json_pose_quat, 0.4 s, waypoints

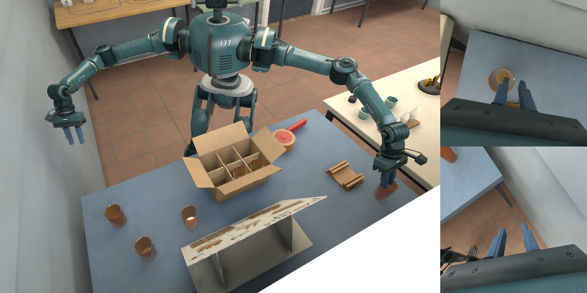R 577 -460 132, 34 15 -93, 39 -92 -1, 32. L 408 764 107, 25 26 -93, 70 -71 -1, 21. Base. Camera 1081 359 891, -63 -22 -74, -31 95 -2
{"right": {"position": [0.577, -0.460, 0.132], "rotation": [0.043, -0.962, -0.195, -0.184], "gripper": 0.032}, "left": {"position": [0.408, 0.764, 0.107], "rotation": [0.075, -0.909, -0.373, -0.171], "gripper": 0.021}, "base": [0.000, 0.000, 0.000]}

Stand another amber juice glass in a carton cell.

{"left": {"position": [0.409, 0.765, 0.077], "rotation": [0.075, -0.909, -0.373, -0.169], "gripper": 0.000}}
